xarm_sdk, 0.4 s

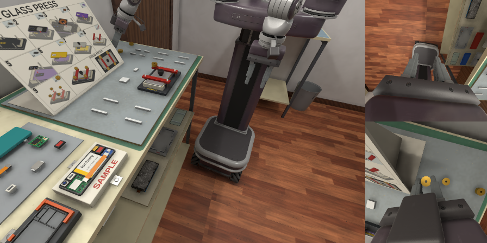R 343 -615 922, 27 -40 -88, -83 -56 0, 25. L 412 53 949, -1 -1 -100, 0 -100 1, 40. Base. Camera 1019 48 1253, -68 -28 -68, -43 90 6
right.set_servo_cartesian([342.7, -614.7, 921.5, 179.8, -28.9, -56.0])
right.set_gripper_position(223)
left.set_servo_cartesian([411.7, 53.0, 948.9, 179.7, 0.6, -0.1])
left.set_gripper_position(360)
base.move(0.0, 0.0, 0.0)

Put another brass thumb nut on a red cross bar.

right.set_servo_cartesian([353.8, -515.7, 936.7, 179.6, -28.6, -47.5])
right.set_gripper_position(0)
left.set_servo_cartesian([411.9, 52.9, 948.9, 179.6, 0.6, -0.1])
